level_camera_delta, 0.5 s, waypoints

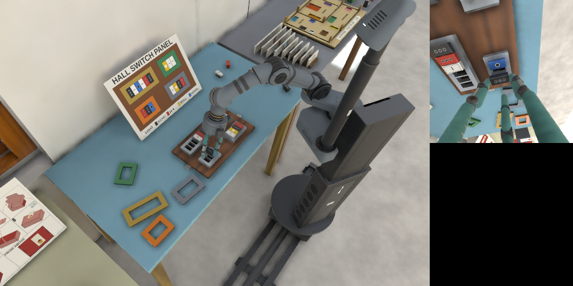R -18 1181 773, -18 96 -23, 97 14 -18, 51. Base. Camera 2219, 1 82 57, 100 -1 0

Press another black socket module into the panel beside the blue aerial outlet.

R502515500500500500488 B500500500
